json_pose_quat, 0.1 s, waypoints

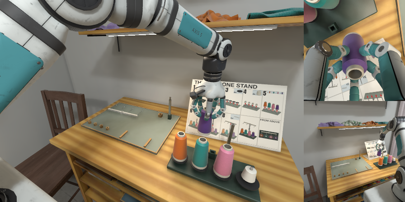R 649 -313 195, 7 1 -100, 98 16 7, 40, tips 0 -28 147, 26 -8 147, 16 22 148, -17 23 146, -26 -8 147. Base. Camera 106 -348 490, 80 42 -42, 45 -89 -3
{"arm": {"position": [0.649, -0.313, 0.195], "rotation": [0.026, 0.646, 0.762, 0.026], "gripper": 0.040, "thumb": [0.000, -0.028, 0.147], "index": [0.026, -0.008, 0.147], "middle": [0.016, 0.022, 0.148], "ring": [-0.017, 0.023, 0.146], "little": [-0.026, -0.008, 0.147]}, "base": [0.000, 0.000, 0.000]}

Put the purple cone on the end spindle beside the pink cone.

{"arm": {"position": [0.615, -0.385, 0.205], "rotation": [0.026, 0.648, 0.761, 0.023], "gripper": 0.025, "thumb": [0.000, -0.018, 0.143], "index": [0.013, -0.004, 0.141], "middle": [0.006, 0.008, 0.140], "ring": [-0.009, 0.014, 0.141], "little": [-0.012, -0.004, 0.140]}}
